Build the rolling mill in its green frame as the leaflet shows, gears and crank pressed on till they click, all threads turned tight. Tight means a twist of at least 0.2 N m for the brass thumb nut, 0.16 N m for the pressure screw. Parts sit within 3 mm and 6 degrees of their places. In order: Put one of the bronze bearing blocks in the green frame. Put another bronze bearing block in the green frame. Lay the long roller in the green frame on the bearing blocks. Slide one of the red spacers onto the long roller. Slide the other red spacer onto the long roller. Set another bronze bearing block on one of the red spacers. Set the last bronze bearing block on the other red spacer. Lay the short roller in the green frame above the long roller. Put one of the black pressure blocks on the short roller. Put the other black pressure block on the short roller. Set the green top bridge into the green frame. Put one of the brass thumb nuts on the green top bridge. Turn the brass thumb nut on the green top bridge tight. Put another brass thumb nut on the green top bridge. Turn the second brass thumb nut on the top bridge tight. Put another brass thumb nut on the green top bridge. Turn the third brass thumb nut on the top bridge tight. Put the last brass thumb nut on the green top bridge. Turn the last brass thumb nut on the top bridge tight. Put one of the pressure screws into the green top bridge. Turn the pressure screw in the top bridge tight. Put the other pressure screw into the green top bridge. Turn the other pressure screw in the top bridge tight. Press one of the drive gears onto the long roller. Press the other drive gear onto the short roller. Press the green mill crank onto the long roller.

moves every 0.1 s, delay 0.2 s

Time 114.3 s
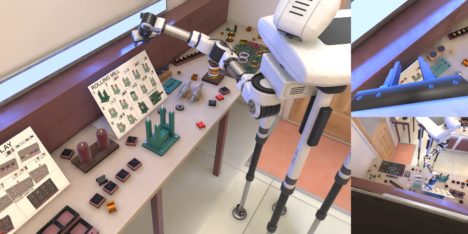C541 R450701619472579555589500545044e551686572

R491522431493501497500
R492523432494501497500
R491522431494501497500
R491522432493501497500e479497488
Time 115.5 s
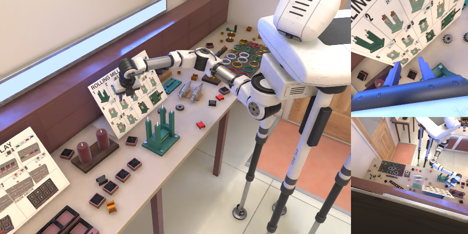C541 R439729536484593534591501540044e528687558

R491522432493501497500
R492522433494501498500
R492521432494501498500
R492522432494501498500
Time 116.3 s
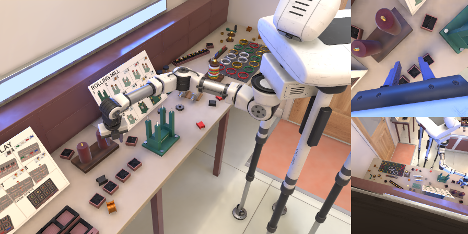C541 R431745484492598519593501537044e504695529

R491521433494501498500
R492521433494501498500
R493520436494501498500
R493518442495501498500
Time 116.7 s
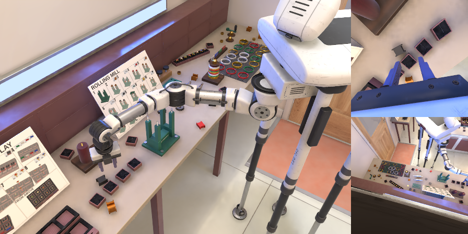C541 R427755453497600509594500535044e497701507

R494514455496501499500
R495510469497500499500
R497505485498500500500
hold
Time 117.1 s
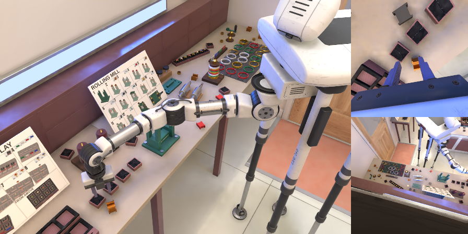C541 R424762429500600502594499534044e496704484

hold
hold
hold
R499511500
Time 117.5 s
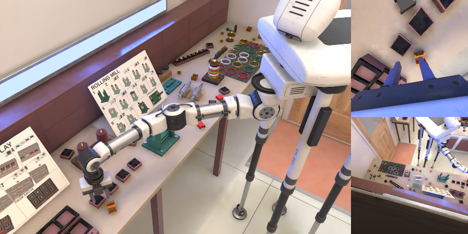C541 R423764425500600500594500534044e496704479

R499521501
R500526501
R500523500
R500521499
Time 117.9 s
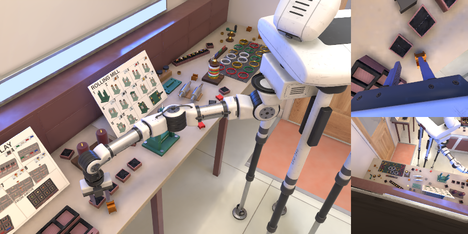C541 R423766425500600500594500534044e496706478

R500523499
R500524500
hold
R500524500
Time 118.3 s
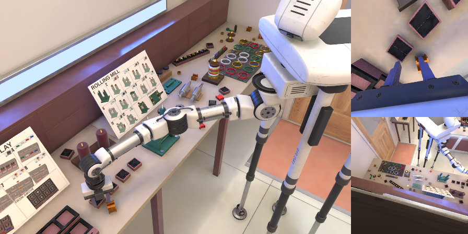C541 R423772425500600500594500534044e497708476

hold
R500523499
R500515499
R500506499
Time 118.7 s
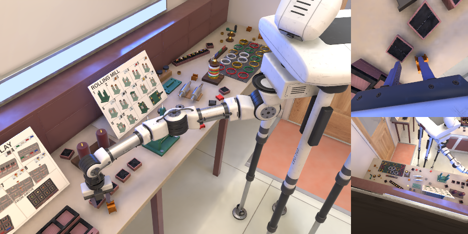C541 R423772425501600500594499534043e497708475

R500496499
R500486499
R500478500
R500478500
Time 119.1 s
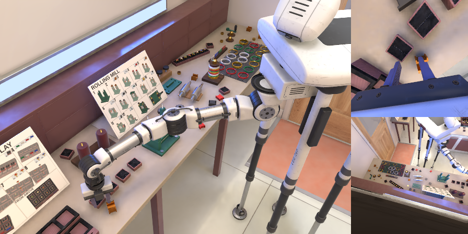C541 R423772425501600500594499534044e497708477

R499487500
hold
R500500500
hold
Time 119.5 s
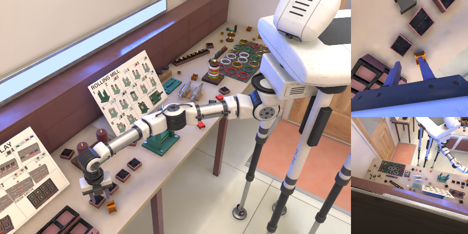C541 R423764425500600500594500534044e496704479

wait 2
R502501500503500501500
R503501500507499503500
R505500499511499505500
R506500499514499506500
R508500498516499506500
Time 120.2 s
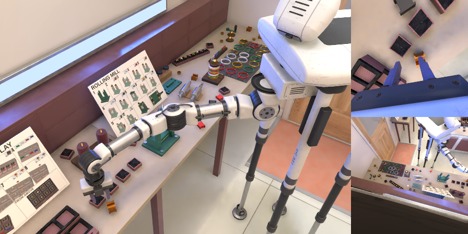C541 R424764425498600504594500534044e496704478

R508500498516499506500
R508500498516499506500
R508500499517499507500
R508499498517499507500
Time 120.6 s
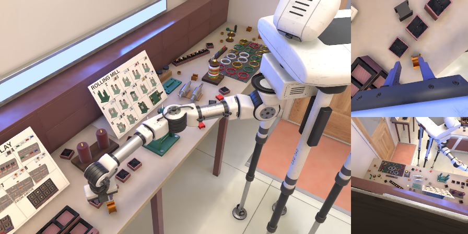C541 R427764424490596525593500536044e497702473

R508499498516499506500
R507499499515500506500
R506499499513500505500
R505499499510499504500
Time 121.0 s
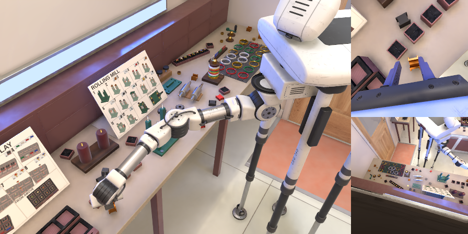C541 R430764424482588544593500537044e498702465

R504500499507499503500
R502500500
hold
hold
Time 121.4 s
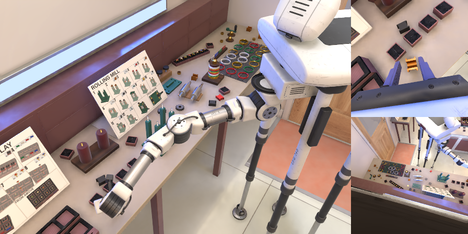C541 R432764423476577559593500538044e500703460

hold
hold
R500510498501501499500
R501520497
R501524497
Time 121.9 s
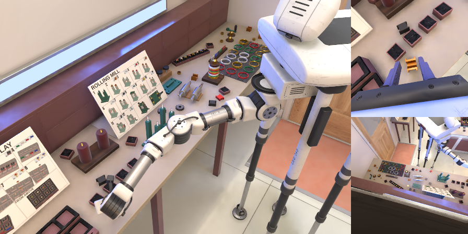C541 R432764423476577559593500538044e500703459

R500521499
R500519500
R501517500
R500511500
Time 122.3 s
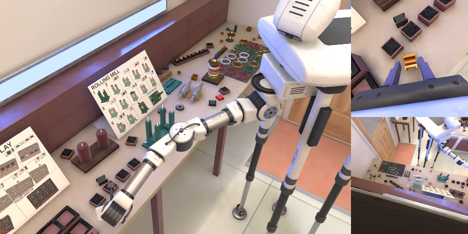C541 R432773422477576560593499537044e503708455

hold
hold
hold
R500500500500500500460
R500500500500500500460
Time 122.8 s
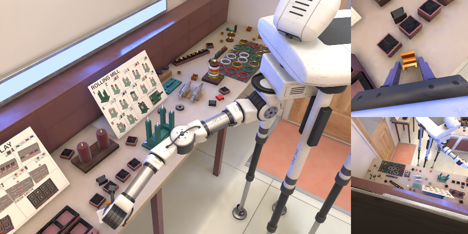C541 R432777422477576560593499537044e503710454

R500500500500500500460
hold
hold
R500500500500500500469
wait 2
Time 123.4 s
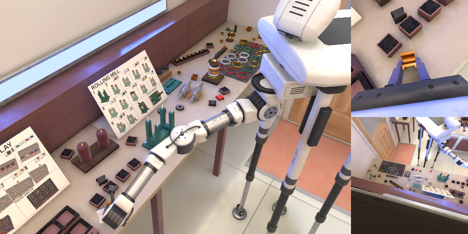C541 R432777422477576560593499537031e503710454

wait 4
R500486500
R500472500
R502460500500496500500
R506458500500492500500e488476530
R509460501500487500500e487474537
